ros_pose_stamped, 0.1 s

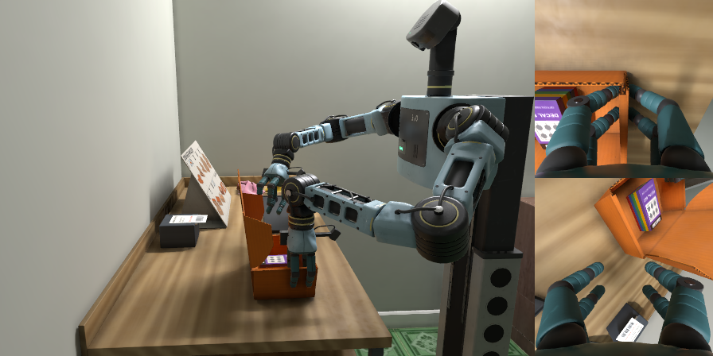R 502 -104 138, 28 54 -80, 43 67 60, 53, tips 19 -34 131, 19 35 131, -19 35 131, -19 -36 131. L 441 205 45, 0 0 -100, -4 100 0, 3, tips 19 9 130, 19 -10 130, -19 -9 131, -19 10 130. Base. Camera 547 1083 490, -3 -98 -22, -100 3 -1
right_pose: {position: {x: 0.5020, y: -0.1037, z: 0.1385}, orientation: {x: 0.260, y: 0.911, z: 0.312, w: 0.064}}
right_gripper: {position: 0.0530}
right_thumb: {thumb_x: 0.0186, thumb_y: -0.0338, thumb_z: 0.1308}
right_index: {index_x: 0.0186, index_y: 0.0354, index_z: 0.1309}
right_middle: {middle_x: -0.0186, middle_y: 0.0350, middle_z: 0.1309}
right_ring: {ring_x: -0.0186, ring_y: -0.0359, ring_z: 0.1310}
left_pose: {position: {x: 0.4412, y: 0.2050, z: 0.0452}, orientation: {x: -0.020, y: 1.000, z: -0.001, w: 0.001}}
left_gripper: {position: 0.0027}
left_thumb: {thumb_x: 0.0186, thumb_y: 0.0092, thumb_z: 0.1300}
left_index: {index_x: 0.0186, index_y: -0.0096, index_z: 0.1304}
left_middle: {middle_x: -0.0186, middle_y: -0.0094, middle_z: 0.1307}
left_ring: {ring_x: -0.0186, ring_y: 0.0095, ring_z: 0.1302}
base: {forward: 0.0000, left: 0.0000, turn_left: 0.000}

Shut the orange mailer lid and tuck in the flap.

right_pose: {position: {x: 0.5083, y: -0.0977, z: 0.1875}, orientation: {x: 0.342, y: 0.903, z: 0.260, w: 0.014}}
right_gripper: {position: 0.0340}
right_thumb: {thumb_x: 0.0186, thumb_y: -0.0231, thumb_z: 0.1308}
right_index: {index_x: 0.0186, index_y: 0.0241, index_z: 0.1309}
right_middle: {middle_x: -0.0186, middle_y: 0.0238, middle_z: 0.1309}
right_ring: {ring_x: -0.0186, ring_y: -0.0241, ring_z: 0.1310}
left_pose: {position: {x: 0.4409, y: 0.2047, z: 0.0437}, orientation: {x: -0.018, y: 1.000, z: -0.002, w: 0.000}}
left_gripper: {position: 0.0000}
left_thumb: {thumb_x: 0.0185, thumb_y: -0.0141, thumb_z: 0.1168}
left_index: {index_x: 0.0186, index_y: 0.0239, index_z: 0.1072}
left_middle: {middle_x: -0.0186, middle_y: 0.0247, middle_z: 0.1073}
left_ring: {ring_x: -0.0186, ring_y: -0.0232, ring_z: 0.1078}
base: {forward: -0.0001, left: 0.0002, turn_left: 0.000}
